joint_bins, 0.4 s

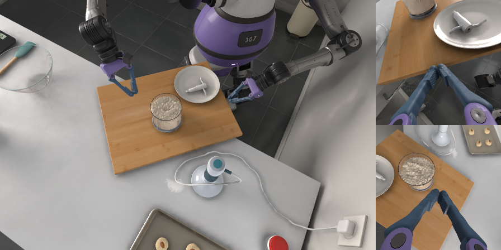R joints 61 110 -56 103 -58 62 -35, 400 -563 1046, 55 27 -79, 44 -90 0, 0. L joints 72 13 -90 95 -98 36 -12, 419 -165 881, 0 -79 -61, -100 0 0, 0. Torso joints 190. Camera 861 -524 1694, -41 16 -90, 26 96 5

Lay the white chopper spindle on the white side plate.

106 86 162 79 75 133 183 0 126 110 127 109 125 125 128 0 127
